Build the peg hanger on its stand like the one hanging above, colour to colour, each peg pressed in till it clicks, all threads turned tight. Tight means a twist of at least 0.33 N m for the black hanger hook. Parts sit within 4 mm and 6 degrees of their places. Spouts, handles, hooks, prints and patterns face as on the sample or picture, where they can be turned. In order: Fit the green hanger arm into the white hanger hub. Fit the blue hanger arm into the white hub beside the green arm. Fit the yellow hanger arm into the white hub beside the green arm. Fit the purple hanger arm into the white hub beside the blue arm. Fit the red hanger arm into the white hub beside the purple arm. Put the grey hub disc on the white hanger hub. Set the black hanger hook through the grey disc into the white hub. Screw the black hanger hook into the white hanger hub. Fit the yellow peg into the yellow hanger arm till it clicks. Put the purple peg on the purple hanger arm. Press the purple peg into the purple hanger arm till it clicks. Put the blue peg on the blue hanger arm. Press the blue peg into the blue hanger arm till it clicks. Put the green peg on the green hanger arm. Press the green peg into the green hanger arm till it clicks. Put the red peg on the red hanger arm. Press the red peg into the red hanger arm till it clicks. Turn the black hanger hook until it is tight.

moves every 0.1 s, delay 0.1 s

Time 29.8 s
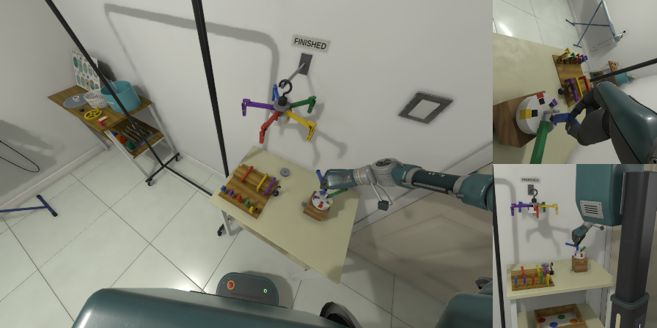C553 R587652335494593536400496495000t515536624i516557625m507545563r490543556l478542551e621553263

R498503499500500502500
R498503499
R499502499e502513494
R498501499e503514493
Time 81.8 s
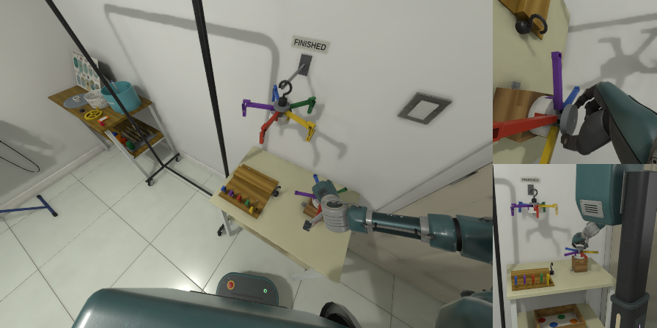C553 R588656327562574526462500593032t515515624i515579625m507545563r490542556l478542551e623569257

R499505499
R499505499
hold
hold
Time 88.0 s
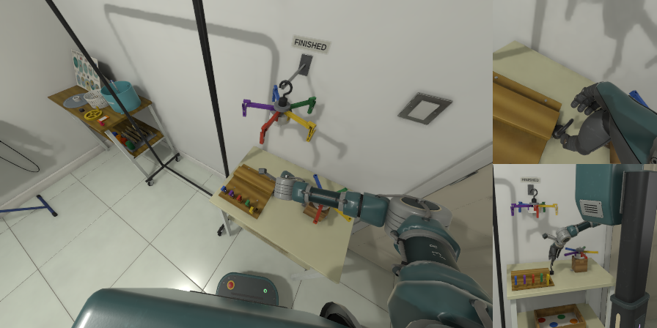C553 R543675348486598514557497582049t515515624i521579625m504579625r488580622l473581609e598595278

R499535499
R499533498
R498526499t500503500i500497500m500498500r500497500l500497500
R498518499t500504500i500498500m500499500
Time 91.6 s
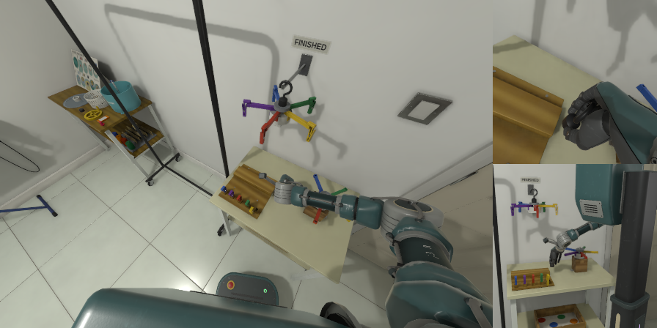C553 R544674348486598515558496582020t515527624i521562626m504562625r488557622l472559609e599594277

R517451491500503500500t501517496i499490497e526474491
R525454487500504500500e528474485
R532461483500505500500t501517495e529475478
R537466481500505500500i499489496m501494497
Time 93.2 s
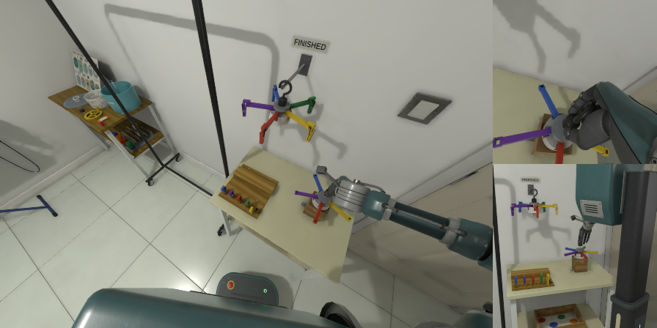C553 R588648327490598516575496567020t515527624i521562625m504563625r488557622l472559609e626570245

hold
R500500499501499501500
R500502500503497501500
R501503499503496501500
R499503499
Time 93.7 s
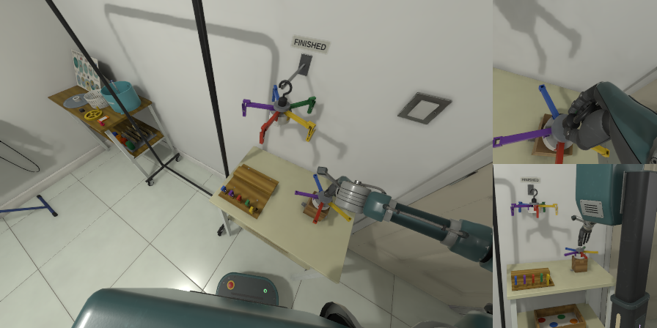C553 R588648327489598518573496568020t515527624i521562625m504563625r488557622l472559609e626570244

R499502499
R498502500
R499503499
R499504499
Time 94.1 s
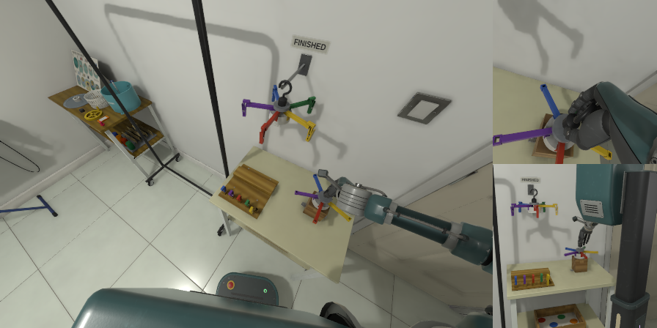C553 R588650328488597519572495569020t515527624i521562625m504563625r488557622l472559609e626570244

R499505499
R499506499
R499506499
hold
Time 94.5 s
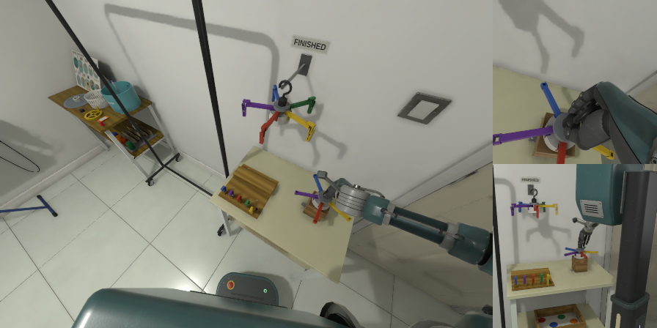C553 R588652328488597519572495569020t515527624i521562625m504562625r488557622l472559609e626571244

R499499499
hold
hold
hold
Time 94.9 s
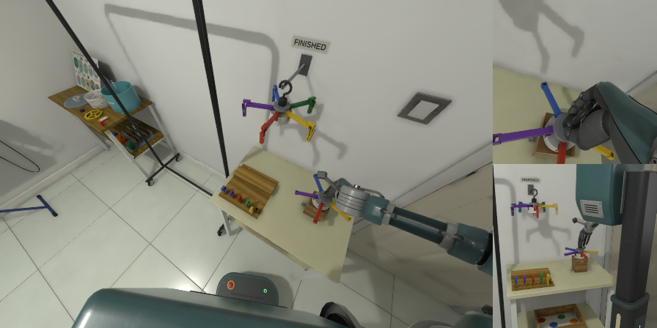C553 R588651328488597519572495569020t515527624i521562625m504562625r488557622l472559609e626571244

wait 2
Rt501510497i500494498m500496499
Rt500502500i500499500m500499500
Rt500499500i500501500m500501500r500501500l500501500
Rt500499500i500502500m500502500r500502500l500502500
Rt500499500i500502500m500502500r500503500l500503500
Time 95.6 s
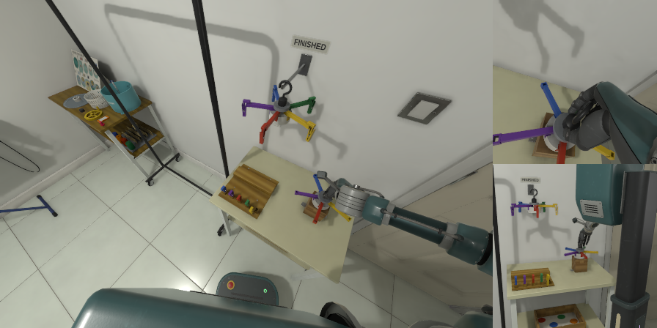C553 R588651328488597519572495569024t515525624i522564625m504564625r488558622l472560609e626571244

Rt500498500i500502500m500503500r500503500l500503500
Rt500494500i500508500m500508500r500510500l500509500
Ri500508500m500508500r500510500l500511500
Rt500497500r500510500l500511500
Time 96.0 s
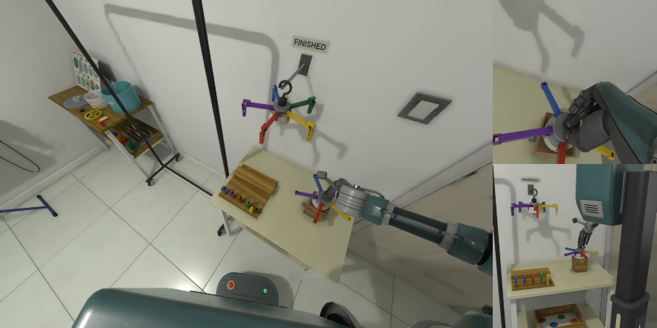C553 R588652328488597519572495569036t515520624i522571626m504571625r488567622l472569609e626571244

Rr500507500l501507500
Rt500501500
Ri499501500
R499499499500499500500
R499499499499496499500
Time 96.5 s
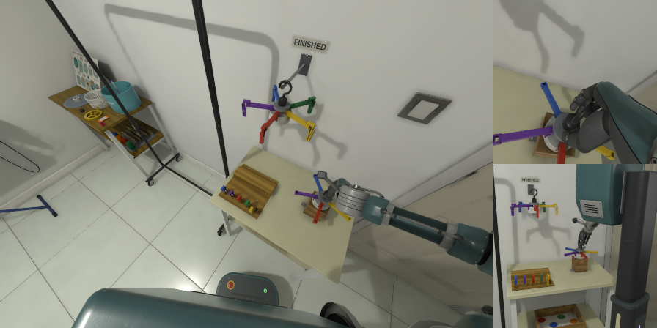C553 R588652328488597519572495569038t515520624i521573626m504573625r488574622l473576609e626571244

R498499499498493498500
R498499500497488496500
R498499500496484495500
R498499500496483495500
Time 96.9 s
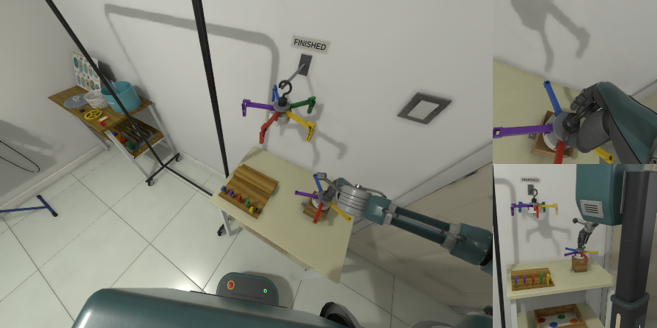C553 R588652328490598514562495578038t515520624i521574626m504573625r488574622l473576609e627570243

R498499499496483495500
R498500499495483495500
R498499499495483495500t500505500i500495500m500496501r500495500l500496500
R498499500496484495500
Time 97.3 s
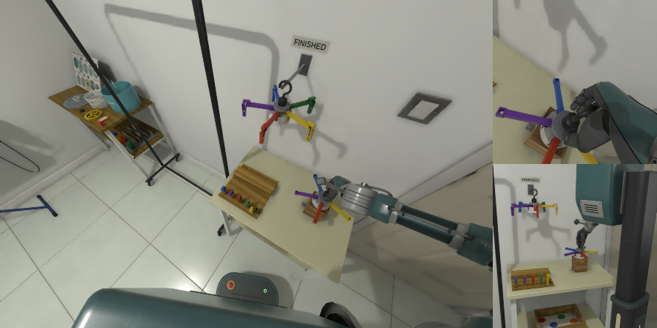C553 R588652327494600506542497591038t515520624i521574626m504573625r488574622l473576609e627568243

R498499500497486496500t500505500i500494500m500495500r500494500l500496500
R498499499497490497500t500504500i500494500m500494500r500494500l500496500
R498499499498494498500t500504500i500494500m500494500r500494500l500495500
R499500499499497499500t500504500i500494500m500495500r500494500l500495500
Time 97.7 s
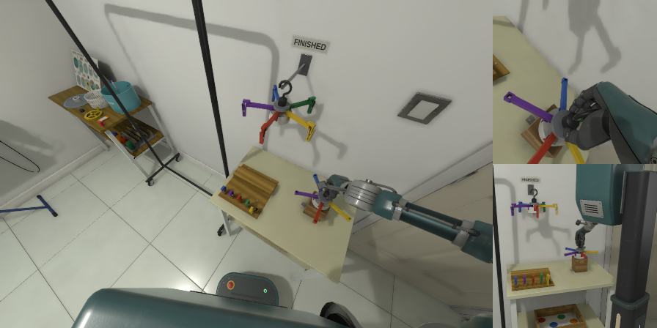C553 R588651327499600501525500597025t515526625i521566626m504566626r488565622l473570609e627567243

Rt499500500i500499500m500494500r500494500l500495500
Rt500504499i500497499m500499499r500495500l500493500
Rt500511497i500494498m500498499l500494500
Rt501515496i500492497m500498498
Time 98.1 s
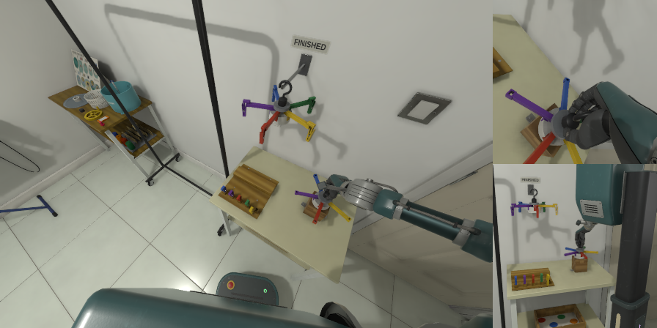C553 R588651327500600500524500597022t515526625i521564626m504563626r488558622l472562609e627567243

Rt501513497i500492498
R499499499500501500500t501513497i500491498m500496499r500499500l500499500
R499499499500512500500
R499499500500527500500e495507516
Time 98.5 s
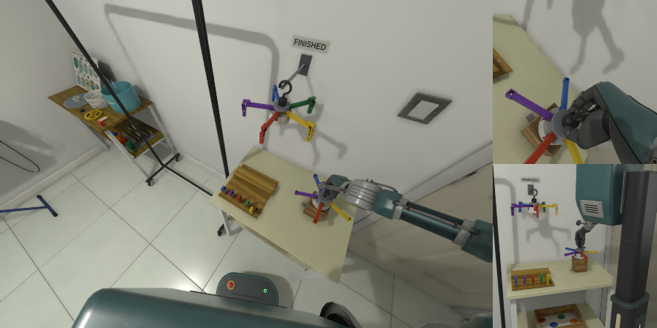C553 R588651327499600500529500596021t515528624i522564626m504563626r488557622l472559609e627567243

R498499500500537499500t501513496
R498499500500539499500t502515496i499490497m501496498
R498499499500527499500t503516496i499489497m501495498
R499499499t503517495
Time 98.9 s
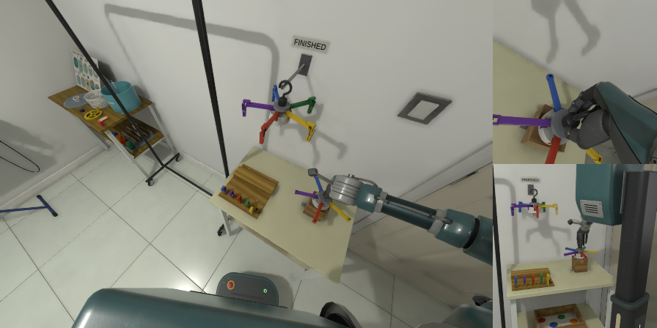C553 R588652327499600500569500572020t515529624i522564626m504563626r488557622l472559609e624572252

R500499499500486500500
R499499499500463501500i499488496
R499500498500448500500e512478470
R498500497500445500500
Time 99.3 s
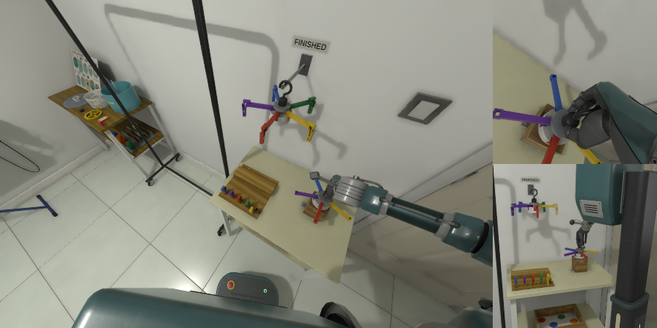C553 R588652327500600500537500593020t516529624i522564626m504563625r488557622l472559609e626568245

R498499498500452501500
R498500498500462501500
R499500498501469501500
R499500498500472501500e501488503
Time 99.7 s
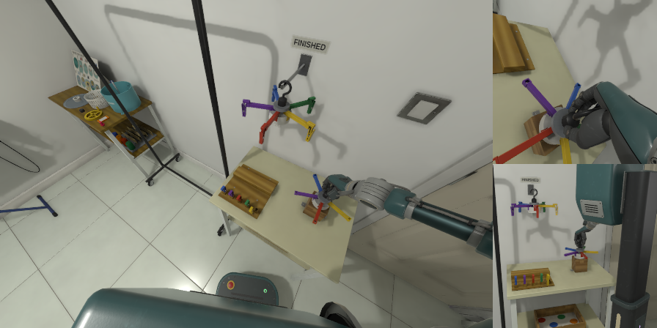C553 R588652327500600500481500598020t516529624i522564626m504563625r488557622l472559609e628563240

R499500498500474500500
R499500499500476500500
R499500499500477500500
R499500499500478500500
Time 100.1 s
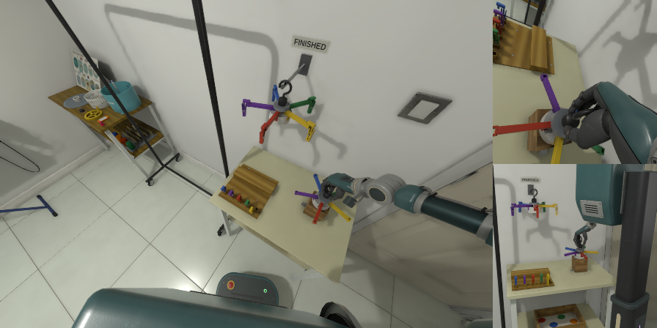C553 R588651327500600500450500586020t516529624i522564626m504563625r488557622l472559609e628559243

R498500498500476500500e499510501
R498500498500470500500e497521503
R498500498500463501500
R499500498500458501500
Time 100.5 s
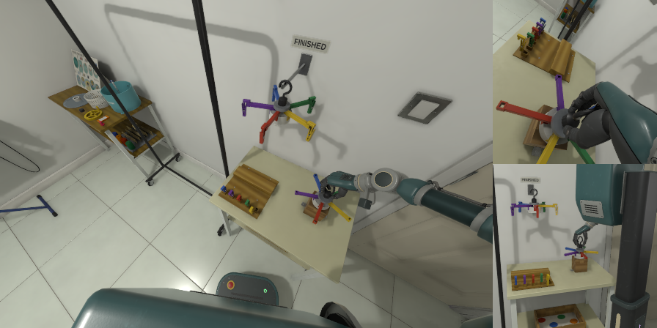C553 R588652327500600500420500560020t516529624i522564626m504563625r488557622l472559609e627565245

R499499499500452501500
R499499499500447500500
R499500499500445500500
R500499499500445500500
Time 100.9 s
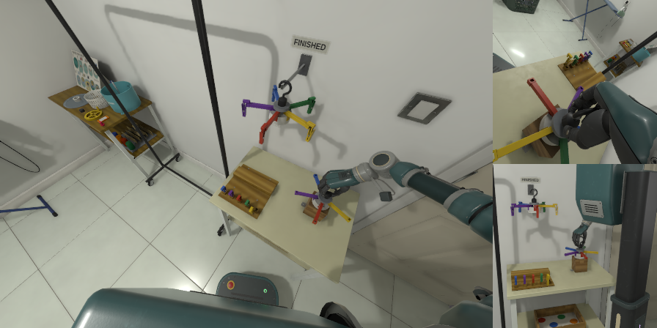C553 R588652327500600500400500494020t516529624i522564626m504563625r488557622l472559609e622571258

R500499499500445500500
R500499499500445500500e476503541
R500499500500445500500
R500499500500445500500e477494535
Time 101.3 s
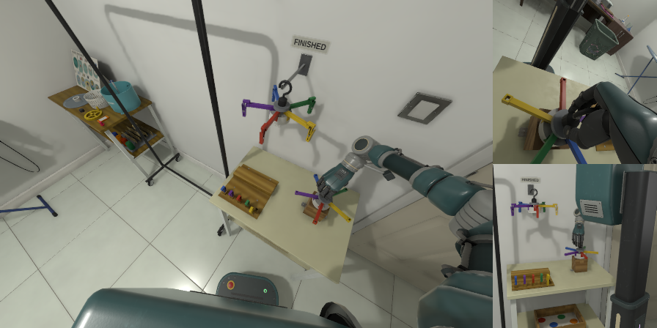C553 R588651326499600501432500427020t516529624i522564626m504563625r488557622l472559609e613573273

R500499500500445500500
R500499500500453499500
R500499499500472499500
hold
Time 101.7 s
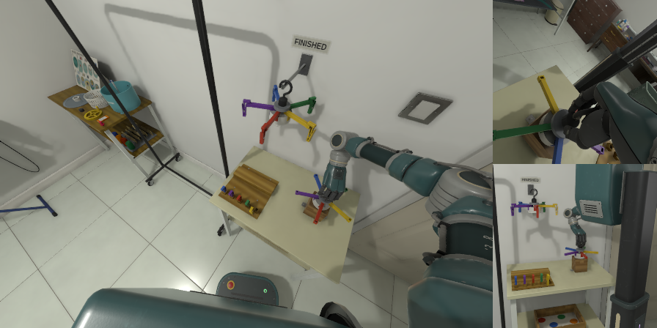C553 R589651327499600500486500401020t516529624i522564626m504563625r488557622l472559609e608571281

hold
R499500499
Rt502514496i499490497
Rt501506499i499496499m500498500
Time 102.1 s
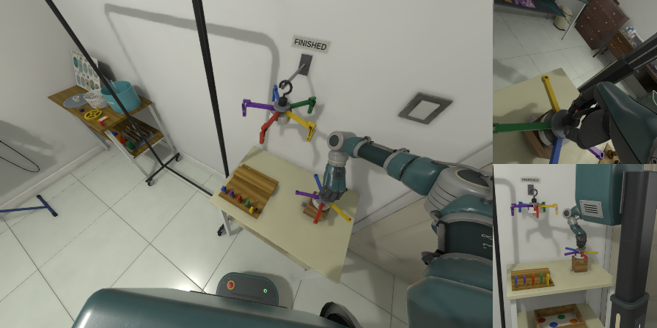C553 R589651327500600500487500401020t516529624i522564626m504563625r488557622l472559609e607571281

Rt500499500i500501500m500501500
Rt500499500m500501500r500501500l500501500
Rt500499500i500501500m500502500r500503500l500503500
Rt500498500i500502500m500502500r500504500l500504500
Rt500496500i500505500m500505500r500506500l500506500
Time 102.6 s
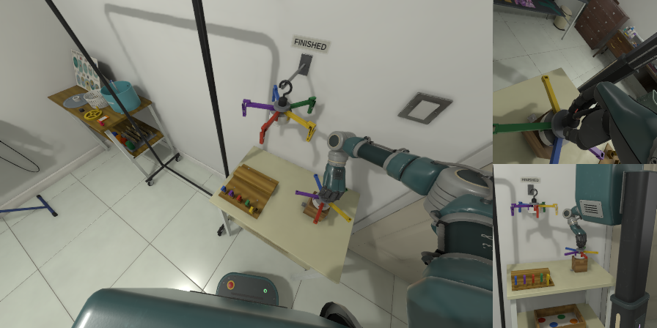C553 R589651327500600500487500401024t516526625i521566626m504565626r488559622l472561609e607571281

Rt500491500i500509500m500510500r500510500l499513500
Rt500493500r500514500l500514500
Rt500497500
Ri500500499
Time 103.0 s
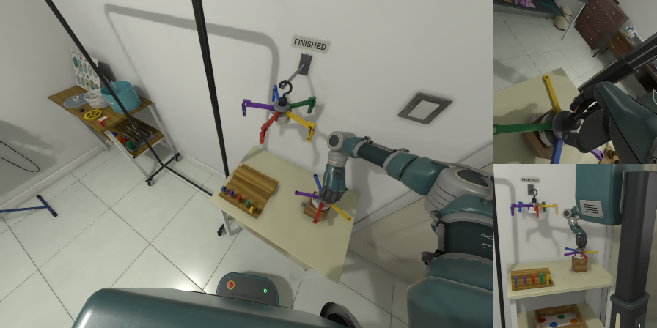C553 R589651327500600500487500401041t515519625i521575626m504574626r488572622l472575610e607571281

hold
R499498499
R499490499t500495500i500506500m500505499r500505500l500505500
R499479499
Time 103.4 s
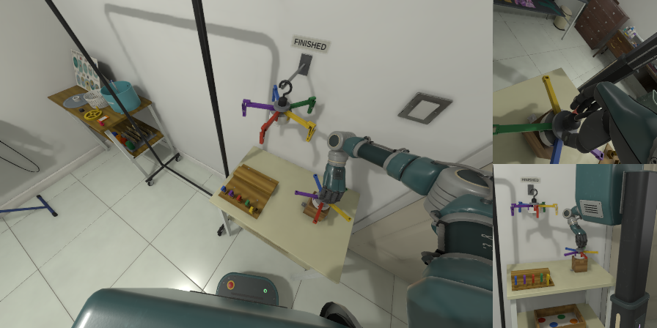C553 R589650327500600500487500401043t515518625i521576625m504576626r488576622l472579610e608570281

R499472499500505500500e506486497
R499473499500513500500
R499482499500530500500t500499500
R499493498500546499500
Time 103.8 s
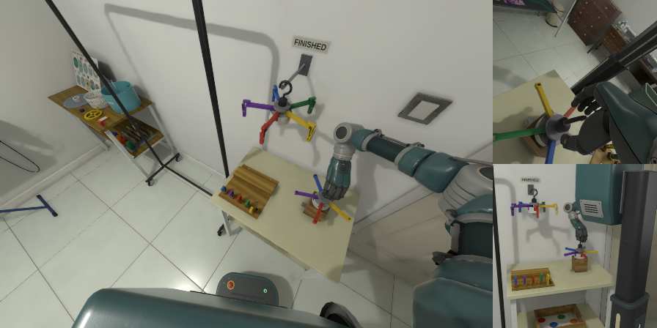C553 R589641327500600501469500405051t515514625i521580625m504580625r488580622l472582609e611566278

R499499497500557499500e519502473
R498500497500559500500
R498499498500560500500
R497500499500560500500e522496457
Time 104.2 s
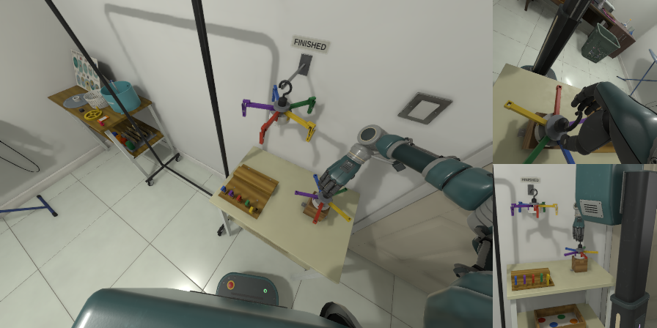C553 R588640326500600500410500456051t515514625i521580625m504580625r488580622l472582609e619567265

R497500499501560499500
R497500499501560499500
R498499499501556500500
R498499499501552500500
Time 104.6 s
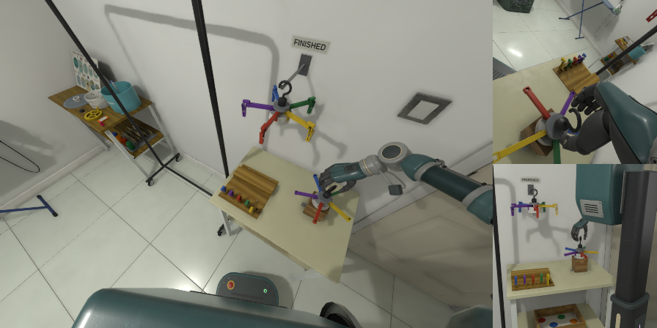C553 R588641327500600500407500536051t515514625i521580625m504580625r488580622l472582609e627563247

R498500499501546499500
R497500500501538499500
R498499500501532500500e503490488
R498499500500530500500
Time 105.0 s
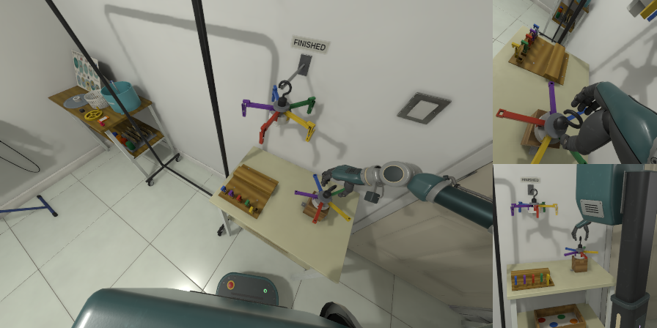C553 R588641327500600500439500580051t515514625i521580625m504580625r488580622l472582609e629560238

R498499499500530500500
R497500498500530500500e500505493
R498499499500530500500
R499499500500531500500e499512497
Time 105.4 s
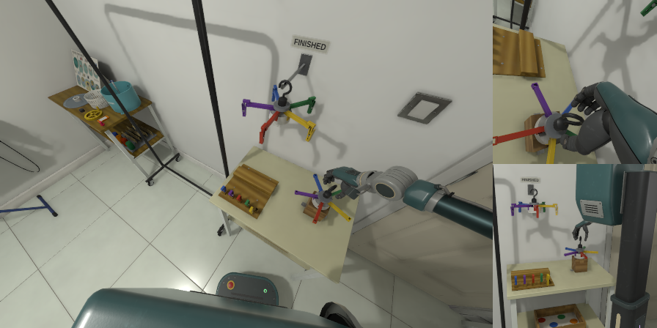C553 R588640327500600500476500597051t515514625i521580625m504580625r488580622l472582609e629560236

R499502501501529499500
R499510500501525499500
R499516501501517500500t500504500i500496500m500496500r500496500l500497500
R499522500500509500500i500498500m500499500l500496500
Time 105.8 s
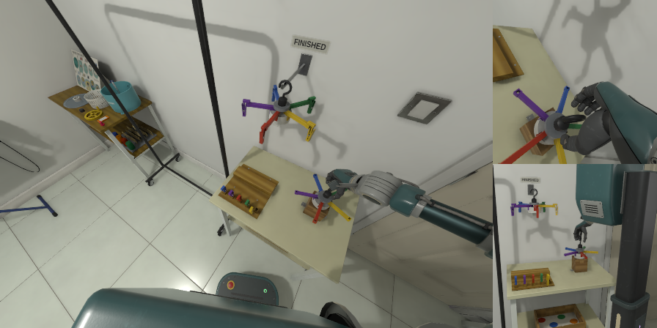C553 R588644327499600500510500600050t515514625i521579625m504579625r488579622l472581609e628565238

R499522499t500501500r500499500l500500499
R498517498t500505500i500495500m500496500r500495500l500496500
R498509499r500494500l500495500
R499504499i500495500m500496500l500494500
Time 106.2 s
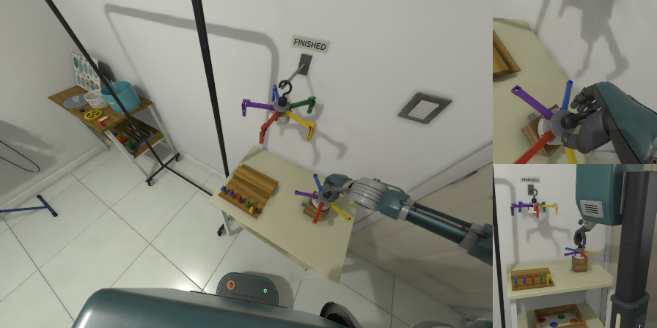C553 R588651327500600500513500599040t515520625i521574625m504575625r488573622l472576609e627568240

Rt500504500i500495500m500496500r500494500l500495500
R499500499t500504500i500496500m500496500r500494500l500495500
Rt500504500i500495500m500496500r500494500l500495500
Rt500505500i500495500m500496500r500494500l500495500
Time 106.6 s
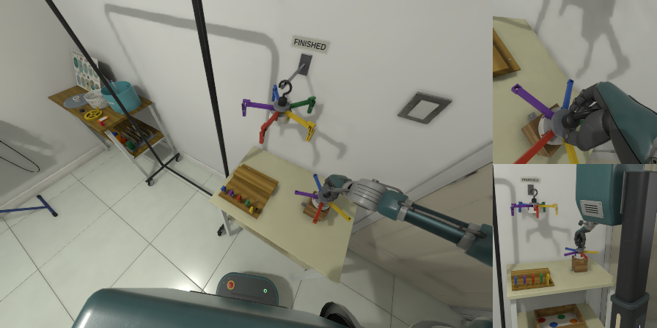C553 R588651327500600500513500599030t516524625i521569625m504570625r488566622l472570609e627568240

Rt499505500i500495500m500496500r500494500l500495500
Rt499505500i500495500m500496500r500494500l501495500
Rt500500499i499500500m500496501r500494500l501495500
Rm500496500r500494500l500495500
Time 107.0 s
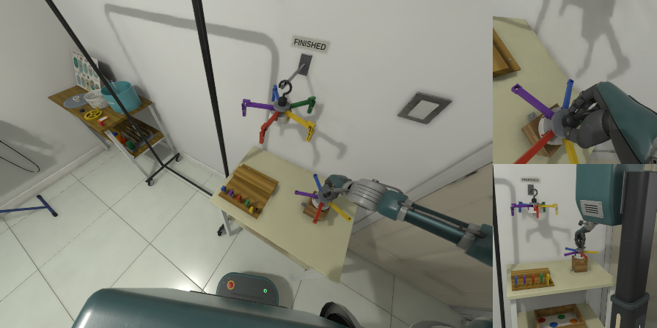C553 R588651327500600500512500599023t515527625i521566626m504565625r488558622l473563609e627568240

Rm500495500r500494499l500495500
Rt500502500i500498500m500499500r500502499l500499500
Rt500508499i500495499m500499499r500505500
Rt500510498
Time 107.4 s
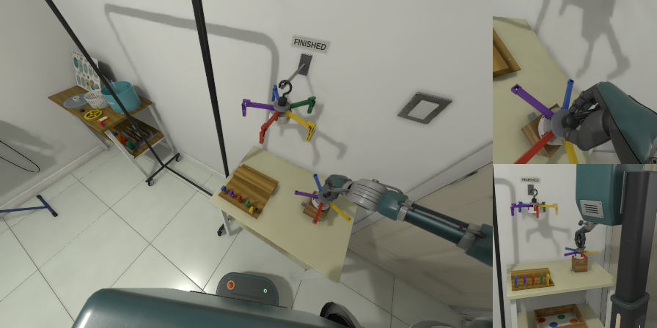C553 R588651327500600500512500599022t515527624i521565626m504563626r488557621l473560609e627568240

Rt500510498i500495499m500498499
Rt501511497i500493498m500497499
R499499499500492500500m500496499
R498500498500478500500t501511498i500491498m500495499r500499500l500499500
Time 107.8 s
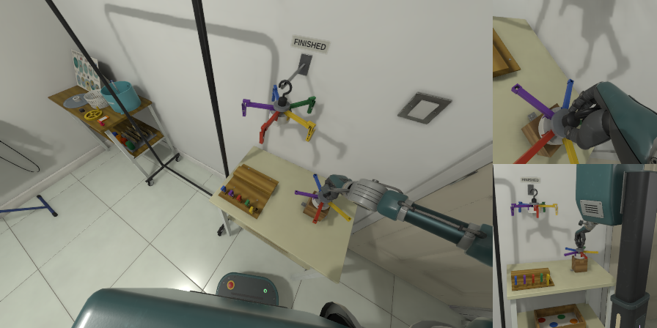C553 R588651327500600500509500600021t515529624i521565626m504564625r488559622l473561609e628568240

R499500498500468500500
R500500498500468500500t501512497
R499500499500472501500t501515496i499491497
R499500499500474500500t502516495i499490497m501495498
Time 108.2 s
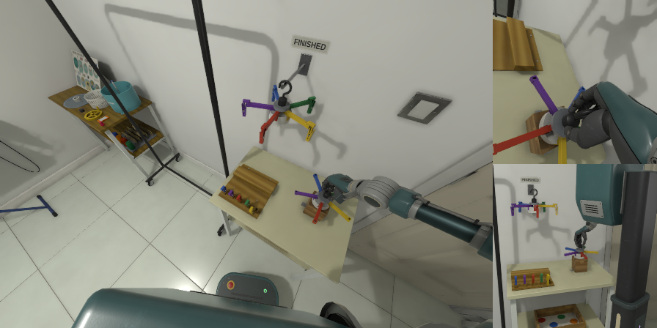C553 R588651327500600500468500595020t515529624i521565626m504563626r488558622l472560609e628564239

R499500498500474500500t502517495i499489497
R499500498500473500500t501515496i500490497
R498500498500472500500t501513496i500491497m500496498
R498500498500471501500t501514496i500490497m500495498
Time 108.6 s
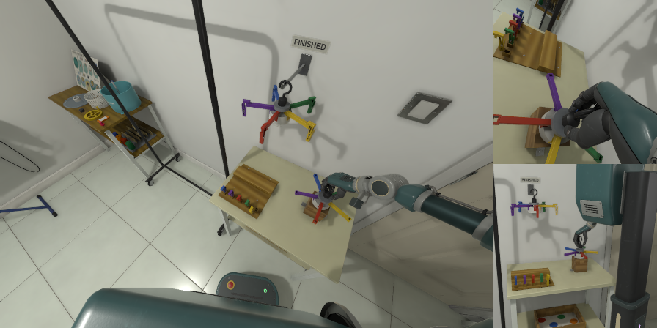C553 R588651327500600500437500577020t515529624i521565626m504563625r488558622l472560609e628564242

R498500498500467501500t501516495i499489497
R498499499500460501500
R498499499500453500500
R499499499500450500500
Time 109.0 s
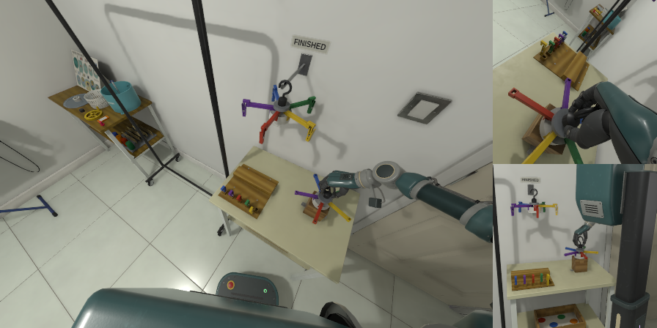C553 R588651327500600500406500535020t515530624i521565626m504563625r488558622l472560609e625569249

R499499499500458501500
R499499499500477501500
Rt501513496i500490497
Rt501511497i500491497m500496498
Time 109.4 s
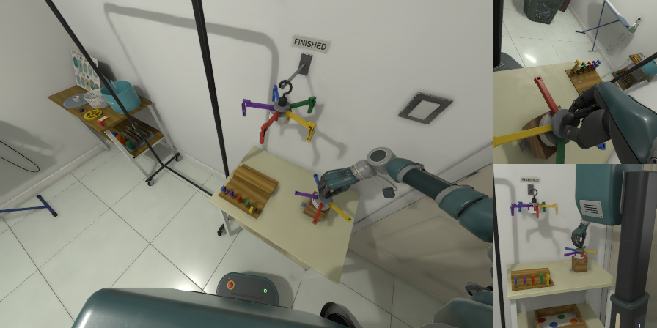C553 R588651326499600500400499497020t515530624i521565626m504563625r488558622l472560609e622572256

hold
Ri499492498m500496499
R499500499500506499500
R499500499500525499500
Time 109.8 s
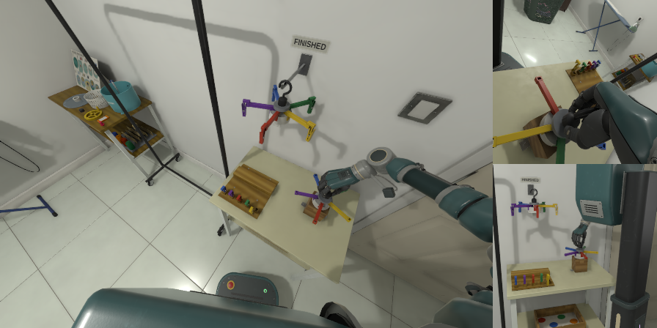C553 R588651327499600500400499500020t515529624i521565626m504563625r488558622l472560609e622572256

R499500498500543499500
R498499498500550499500t502513497i499491498
R498500498500548499500t502515496i499490497m501495498
R498500499501541500500t503517495i500489497
